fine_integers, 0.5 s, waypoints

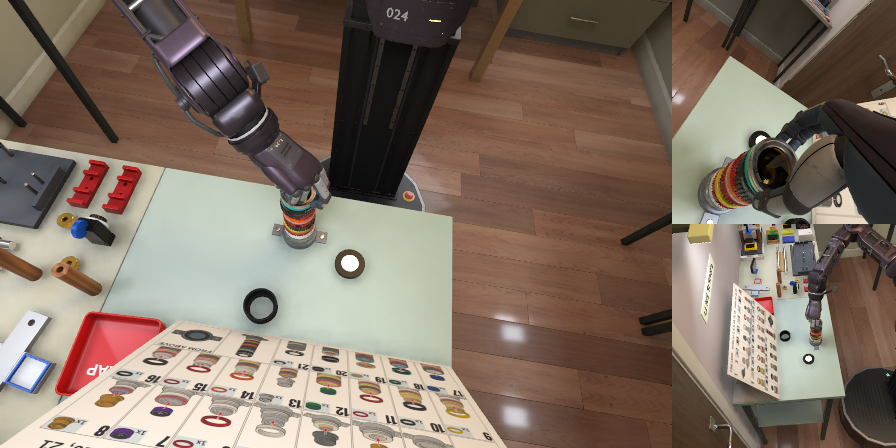R 428 -134 153, 0 -1 -100, 25 97 -1, 48, tips 13 8 105, 20 68 105, 5 68 105, -8 33 50, -18 33 45. Base. Camera 712 -69 621, -46 0 -89, -16 98 8
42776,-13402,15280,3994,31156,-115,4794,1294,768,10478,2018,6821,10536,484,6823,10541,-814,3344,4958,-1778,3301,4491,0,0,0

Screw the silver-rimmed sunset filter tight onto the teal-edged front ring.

42680,-13470,15210,14640,27828,-92,3292,1373,2660,10273,1925,5883,10450,467,5777,10341,-812,3444,4756,-1792,3467,4281,-1,-5,-1
